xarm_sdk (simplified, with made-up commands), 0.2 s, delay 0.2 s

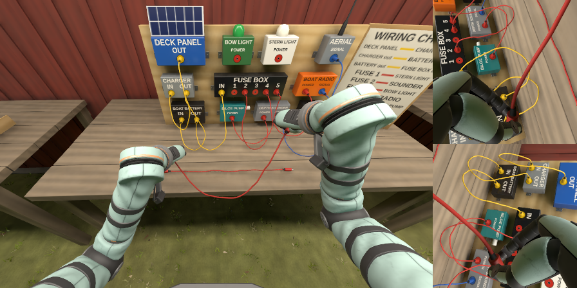R 493 -200 289, 50 -46 -74, 66 75 -2, 1, tips 13 30 104, 13 50 106, 5 38 53. L 482 148 181, 49 47 -73, -68 73 2, 2, tips 12 -30 104, 13 -50 105, 6 -38 53. Base. Head 0 36. Camera 153 2 560, 72 0 -70, 0 -100 0
right.set_servo_cartesian([493.0, -199.6, 288.8, -178.6, 42.7, 139.5])
right.set_gripper_position(15)
right.move_thumb(12.6, 29.9, 104.4)
right.move_index(13.0, 50.1, 105.9)
right.move_middle(5.3, 37.7, 52.6)
left.set_servo_cartesian([482.0, 147.7, 180.6, 178.6, 43.0, -138.3])
left.set_gripper_position(18)
left.move_thumb(12.4, -29.5, 104.4)
left.move_index(13.0, -49.8, 105.4)
left.move_middle(5.5, -37.9, 52.9)
base.move(0.0, 0.0, 0.0)
head.move(-0.1, 36.1)

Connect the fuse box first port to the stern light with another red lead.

right.set_servo_cartesian([475.4, -221.0, 358.7, -178.8, 41.0, 151.4])
right.set_gripper_position(0)
right.move_thumb(16.6, 50.9, 96.3)
right.move_index(17.0, 29.1, 96.9)
right.move_middle(5.2, 37.0, 53.0)
left.set_servo_cartesian([468.0, 83.2, 219.4, 178.8, 42.4, -149.6])
left.set_gripper_position(0)
left.move_thumb(15.4, -49.7, 96.4)
left.move_index(16.6, -31.1, 97.3)
left.move_middle(5.5, -37.9, 52.8)
base.move(0.1, 0.1, 0.0)
head.move(-0.3, 36.0)
